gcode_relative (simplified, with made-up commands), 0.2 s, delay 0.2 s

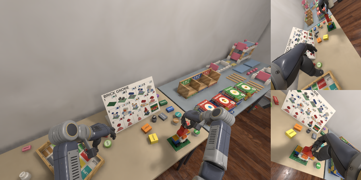R 508 -374 202, 2 1 -100, 94 34 2, 8, tips 15 36 123, 23 60 125, 7 58 124, -10 43 55, -22 42 50. L 440 79 265, 0 0 -100, -62 79 0, 75, tips 15 -2 124, 24 -92 125, 6 -92 125, -10 -41 66, -21 -40 59. Base. Camera 117 -14 853, 75 -12 -65, -15 -99 0

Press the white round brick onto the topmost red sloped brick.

T1 G91 G1 X0.1 Y0.4 Z-0.3 A0.0 B0.0 C0.0 S0.0
T2 G91 G1 X0.0 Y0.0 Z0.0 A0.0 B0.0 C0.0 S74.9
